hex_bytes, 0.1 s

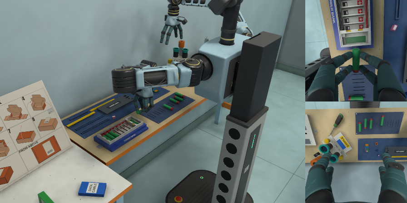R 126 584 1685, 0 100 0, -66 0 -75, 112, tips 19 -66 131, 19 66 131, -19 66 131, -19 -66 131. L -24 831 1322, -10 99 -12, -69 2 73, 12, tips 19 14 130, 19 -14 131, -19 -15 130, -19 14 130. Base. Camera 901, 2 51 86, 100 -3 0

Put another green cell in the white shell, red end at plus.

8008008008008008000008008008008008008008008008008008008008D883682F7E283F5C3FFF800800800800800800800800800800800800800800800
